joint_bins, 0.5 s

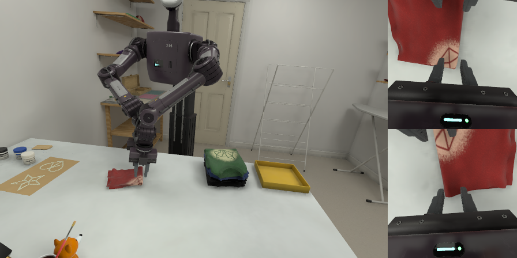R joints 59 0 -97 65 -66 -30 112, 426 68 44, 10 2 -99, 62 -78 5, 32. L joints 77 28 -119 76 -46 1 1, 498 143 49, 1 -15 -99, -66 75 -12, 32. Torso joints 826. Base. Camera 1079 661 548, -85 -40 -34, -45 89 7

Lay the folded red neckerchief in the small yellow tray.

129 128 118 131 137 129 124 75 124 113 126 108 120 136 127 73 127 128 128 128
